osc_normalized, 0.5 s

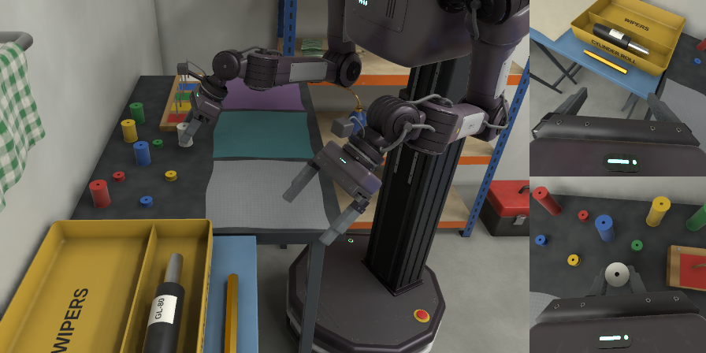R 505 -214 855, 56 -13 -82, -23 -97 0, 35. L 442 263 933, 71 0 -71, 0 -100 0, 110. Base. Camera 773 734 1422, -38 -72 -58, -89 46 1

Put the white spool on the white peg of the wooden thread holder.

[-0.164, -0.398, 0.335, 0.000, -0.004, -0.124, 0.42, 0.000, -0.005, 0.002, 0.000, 0.000, 0.000, -1.00, 0.000, 0.000, 0.000]
